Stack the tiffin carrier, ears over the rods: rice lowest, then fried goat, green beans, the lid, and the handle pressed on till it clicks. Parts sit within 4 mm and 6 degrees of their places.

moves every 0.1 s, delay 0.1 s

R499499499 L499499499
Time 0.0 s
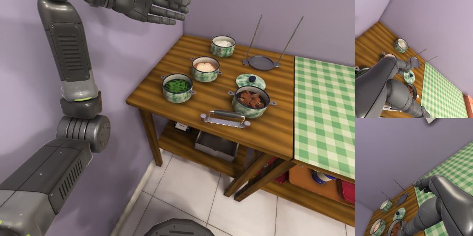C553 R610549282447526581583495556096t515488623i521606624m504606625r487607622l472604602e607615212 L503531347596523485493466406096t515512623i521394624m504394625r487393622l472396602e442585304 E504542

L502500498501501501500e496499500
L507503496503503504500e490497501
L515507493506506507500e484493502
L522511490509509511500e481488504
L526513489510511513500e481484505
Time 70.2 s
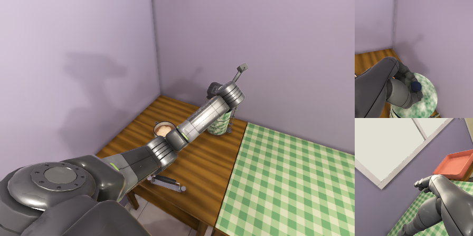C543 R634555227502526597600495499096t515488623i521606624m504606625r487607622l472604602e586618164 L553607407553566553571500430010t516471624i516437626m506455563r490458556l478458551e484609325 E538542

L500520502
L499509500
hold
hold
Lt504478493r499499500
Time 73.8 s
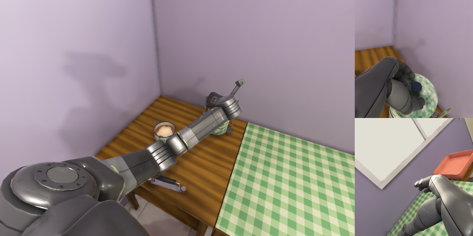C543 R634555227502526597600495499096t515488623i521606624m504606625r487607622l472604602e586619164 L553619409550566555572503430032t515485624i515421625m506457572r490459562l478460557e483611323 E538542

L499494500r500500502
L499486500r499500502l501501502
L499476501l501501501
L499469501
L499466501
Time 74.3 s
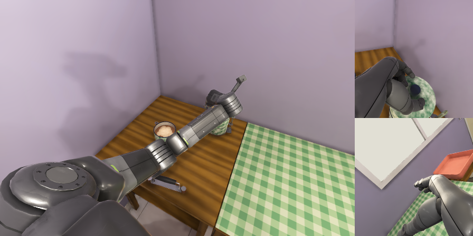C543 R634555227502526597600495499096t515488623i521606624m504606625r487607622l472604602e586619164 L553614409550566555572504430032t515486624i515421625m506457574r490460566l479461560e484610324 E538542

L499470500e503489509
L499478500
L499488500
hold
hold
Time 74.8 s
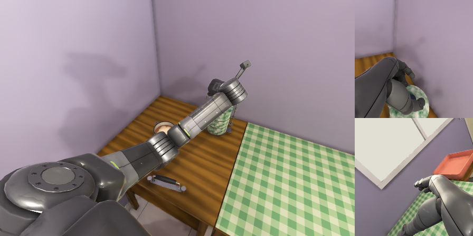C543 R634555227502526597600495499096t515488623i521606624m504606625r487607622l472604602e586618164 L553602408550566555572503430032t515486624i515421625m506457574r490460566l479461560e485605328 E538542

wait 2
Lt500502501i500497501m500500503
Lt500510502i502488502m499499519r500501510l500500502
Lt500519501i504481501m498480540r499492536l501500523
L499499501t500523499i505482499m498446546r497458554l497480545
Lt500517497i504486497m499446531r498440545l491446543
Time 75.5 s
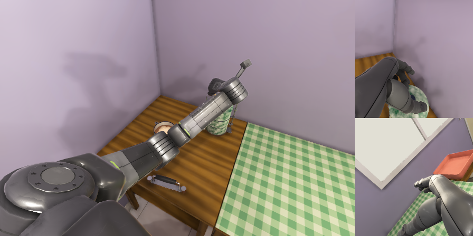C543 R634555227502526597600495499096t515488623i521606624m504606625r487607622l472604602e586618164 L553602408550566555572503430057t515499626i518405627m505449604r490460589l480463572e485605328 E538542

Lm500461512r499445521l491436520
Lt500503499m500481500r501472502l496457501
Lm500490500r500485498l500480493
Ll501493497
Lt500498501i501498499m500501500r500497499
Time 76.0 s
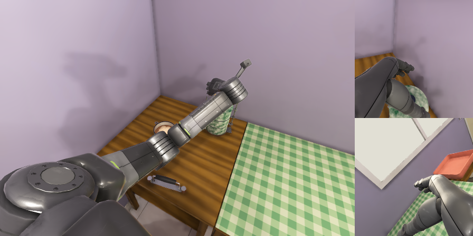C543 R634555227502526597600495499096t515488623i521606624m504606625r487607622l472604602e586618164 L553602409550566555572503430096t515512623i521399626m504395625r488395622l472398603e486605328 E538542

L497501498501501501500t500489502i500503500m500508500r500507499l501502501
L494502493501501502500t500484501i500509500m500512500r500511500l501508504
L488506485503503504500t500488501m500512500r500511500
L481509476505504507500t500492500m500512500r500512500l500505503
L474514467507506510500i500506499m500512500r500512500l500506503
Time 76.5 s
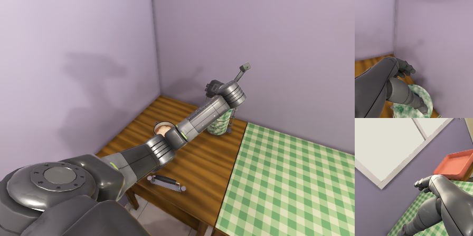C543 R634555227502526597600495499096t515488623i521606624m504606625r487607622l472604602e586618164 L550603405549567556570508429075t515497627i521408626m504407625r488406622l473403606e483608327 E538542

L471515460508507511500t500499498i500509499m500511500r500512500l500507503e457524488
L469517457508507512500t500493499i500510500m500505500r500505500l500511502e452521487
L468517457508507513500t500490500i500504500m500504500r500504500l500511501e451517486
L468518457508507513500t500499500m500501500r500502500l500505500e451514484
L468518456509508513500t500496500i500504500m500504500l500502500e450510484
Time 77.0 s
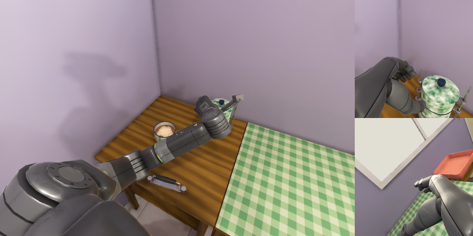C543 R634555227502526597600495499096t515488623i521606624m504606625r487607622l472604602e586618164 L536611385543568560557531424056t515489625i521418626m504419625r488418622l473417609e462619321 E538542

L469518456509508513500t500499500i500502500m500501500e450506484
L468518456509508513500t500496500i500503500e450502484
L468518457509507513500t500496500i500502500m500501500l500501500e452499484
L468518457509507513500t501489499i500506499m500503499e453495484
L469518457508507513500t500498500i500501500m500501500e456492484
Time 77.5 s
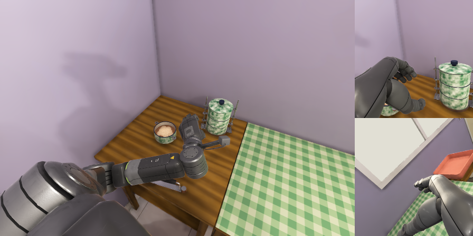C543 R634555227502526597600495499096t515488623i521606624m504606625r487607622l472604602e586618164 L519620362535566566537555425047t515484625i520422625m504422625r488420622l472418609e434621311 E538542

L469519457508508514500t500501500i501498500m500498500e457489484
L469519458508508513500e460488485
L469519457509508513500e462486485
L469518457509507513500e466485486
L469518457509507513500
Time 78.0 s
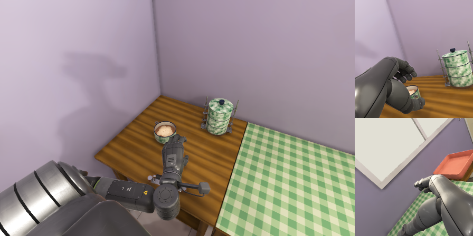C543 R634555227502526597600495499096t515488623i521606624m504606625r487607622l472604602e586618164 L505628343530564571515570430050t515485624i521421625m504420625r488420622l472418609e418616305 E538542

L470520458508507513500
L470522459508508513500
L473524463508507513500
L477526469508507511500
L485523478506505509500e494497494
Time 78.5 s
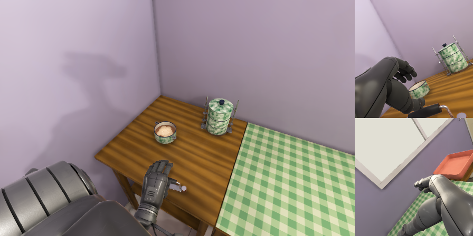C543 R634555228502526597600495499096t515488623i521606624m504606625r487607622l472604602e587618165 L490638323526559576491580441050t515485624i521420625m504420625r488420622l472418609e405609298 E538542

L490518487503503506500
L496510495502501503500
L498505499
L500501500
hold
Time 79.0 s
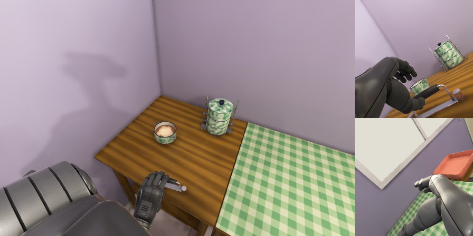C543 R634555228502526597600495499096t515488623i521606624m504606625r487607622l472604602e587618165 L487644318525557578483582446050t515485624i521420625m504420625r488420622l472418609e403609296 E538542

hold
hold
hold
L501500502
L502500502
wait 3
L501503504
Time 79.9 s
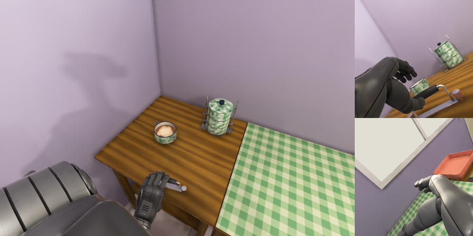C543 R634555228502526597600495499096t515488623i521606624m504606625r487607622l472604602e586618165 L487644318525557578483582446050t515485624i521420625m504420625r488420622l472418609e403609296 E538542

L502506508499500501500
L503511512
L504514515
L505515517
L505515516
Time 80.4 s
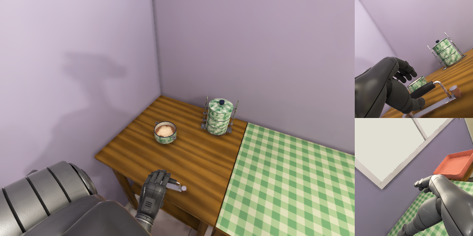C543 R634555228502526597600495499096t515488623i521606624m504606625r487607622l472604602e587618165 L488649322524558578482582445050t515485624i521420625m504420625r488420622l472418609e404610297 E538542

L504512513
L503509510
L502504506
hold
hold
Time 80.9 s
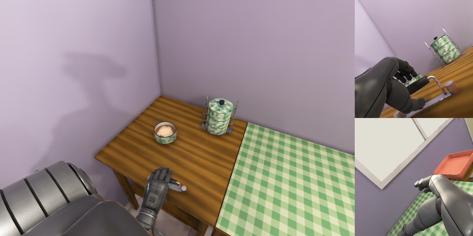C543 R634555228502526597600495499096t515488623i521606624m504606625r487607622l472604602e586618165 L490653327524558578482582445050t515485624i521420625m504420625r488420622l472418609e407611298 E538542

hold
Lt500495500i500505500m500505500r500505500l500504500
hold
Lt500495500i500505500m500505500r500505500l500504500
Lt500496500i500505500m500505500r500505500l500504500
Lt500496500i500505500m500505500r500505500l500504500
Lt500496500i500505500m500505500r500505500l500504500
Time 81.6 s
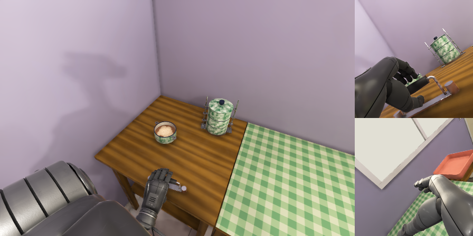C543 R634555228502526597600495499096t515488623i521606624m504606625r487607622l472604602e586618165 L490653327524558578482582445039t515480625i521426625m504426625r488426622l472423609e407611298 E538542

Lt500496500i500505500m500505500r500505500l500505500
Lt500495500i500505500m500505500r500505500l500505500
Lt500495500i500505500m500505500r500505500l500505500
Lt500495500i500506500m500505500r500505500l500505500
Lt500495500i500506500m500505500r500505500l500505500
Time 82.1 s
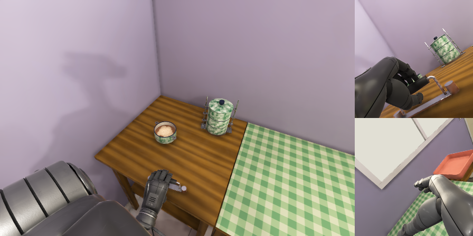C543 R634555228502526597600495499096t515488623i521606624m504606625r487607622l472604602e586618165 L490653327524558578482582445025t515474625i521434626m504434625r488434622l472430609e407611298 E538542

Lt500495500i500506500m500505500r500505500l500505500
Lt499495500i500506500m500505500r500505500l500506500
Lt499500500i500506500m500505500r500505500l500506500
Lt500492497i499504498m500502499r500507500l501507500
Lt503476491i499511495m500504497
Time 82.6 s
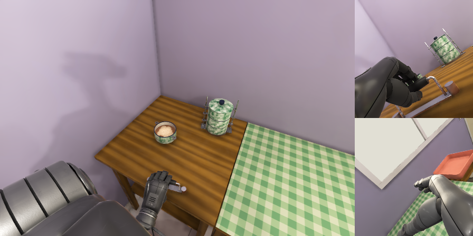C543 R634555228502526597600495499096t515488623i521606624m504606625r487607622l472604602e586618165 L490653327524558578482582445014t515470625i522442626m504441626r488441622l472439609e407611298 E538542

Lt505462482i499517492m500507496r500503500
Lt505465482i499518492m500508496l500502500
L500497501t504475486i498517492r500501500
L500493501t504479488i497520490m500505498r500502500l501503499
L500484501i496521490r500503500l501504499
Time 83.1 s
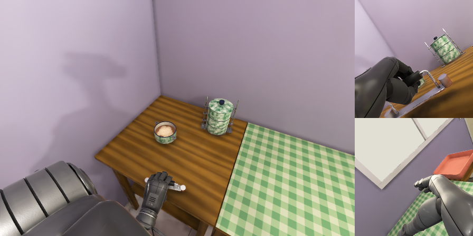C543 R634555228502526597600495499096t515488623i521606624m504606625r487607622l472604602e586618165 L490653327525558578482582445000t516451618i523446624m504447622r488446622l472443610e406611298 E538542

L501473501m501505499
L501465501t505479488i497521489
L500463501500501500500t505478488i497522489m501505498
L500468501t505478488r500501499
L500476501e497491508
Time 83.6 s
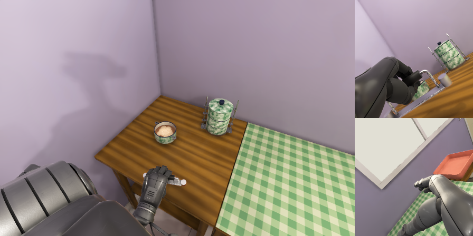C543 R634555228502526597600495499096t515488623i521606624m504606625r487607622l472604602e586618165 L490641327525558578482581445000t515451619i521447624m505449623r488449622l473446609e403606301 E538542

L500486501t506477487i498524488
L501494501m500505497
hold
hold
L500500501
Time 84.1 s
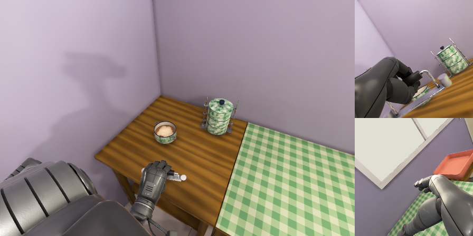C543 R634555228502526597600495499096t515488623i521606624m504606625r487607622l472604602e587618164 L490634327525558578482582445000t515451619i522447625m505449622r488450621l473446609e402604303 E538542

L501499502
L503497505t506477487i497524487
L508493510499500500500
L515487520l500501500
L523481529498500501500t507477487m500505498
L528476537497500501500i497524487
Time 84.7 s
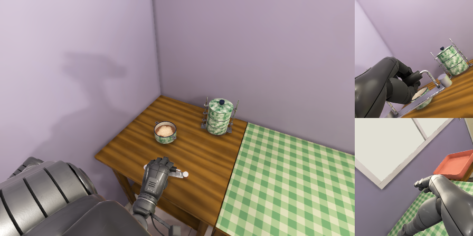C543 R634555228502526597600495499096t515488623i521606624m504606625r487607622l472604602e587618165 L493631331525558577482581445000t515451619i522447624m505449622r488450621l473446609e404604305 E538542

L532473541r500501500e519502522
L533472543497501500500i497525487l500502499e522501524
L534472543497501501500e524502524
L533472543497501501500e526503523
L533471543498500501500m500505497e529502523
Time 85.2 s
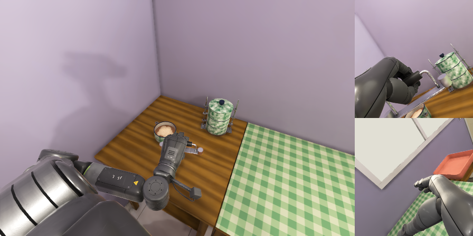C543 R634555228502526597600495499096t515488623i521606624m504606625r487607622l472604602e586618164 L509618351524563574480578441000t515452619i522447625m504450623r488450621l472447609e416606317 E538542

L533472543498500500500e531501523
L533472544497500501500i498526486
L533475544497501501500
L535476545497501501500t508476487m501504498l501500500
L535482546497501501500i498526486e538496520
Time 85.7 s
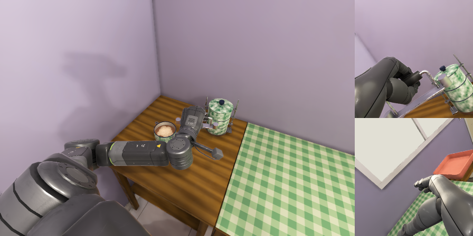C543 R634555227502526597600495499096t515488623i521606624m504606625r487607622l472604602e586618164 L524606370524566571479575438000t515452619i521447625m504451622r488450621l472447609e428606325 E538542

L536487547497500500500e539494519
L536493548498500500500e539494517
L537497549497500501500i498527485l499500500e541494514
L537500549497501501500e542493512
L536500548497501501500e542490510
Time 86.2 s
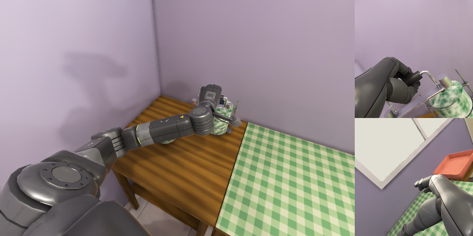C543 R634555227502526597600495499096t515488623i521606624m504606625r487607622l472604602e586618164 L541600392523570568477572434000t515452620i521447625m504450622r488450621l473446609e447603334 E538542

L533503544l501501500e540490508
L528505537499500500500t509476487e535490506
L518509525499500500500
L509510514l500501500
L503509505
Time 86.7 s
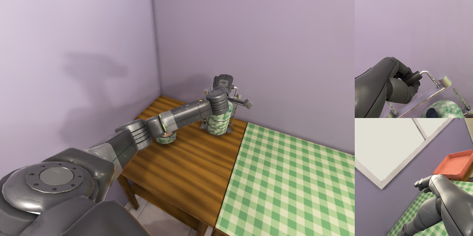C543 R634555227502526597600495499096t515488623i521606624m504606625r487607622l472604602e586619164 L556602411523572565476569432000t515452620i521447625m504450622r488450621l473446609e465599337 E538542

L500504501
Ll500502500
Li498528484m500505497
hold
Ll501502499
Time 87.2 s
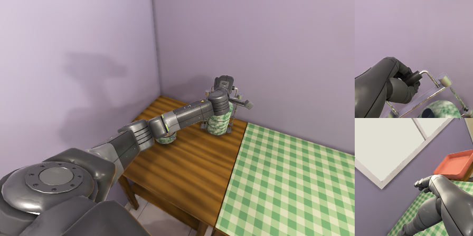C543 R634555227502526597600495499096t515488623i521606624m504606625r487607622l472604602e586619164 L557604412524572565476569432000t515452620i521447625m504451622r488450621l472447610e466599337 E538542

hold
L498499500m501504498
hold
L498499500r500501500
Li498529484
Lt509476487
hold
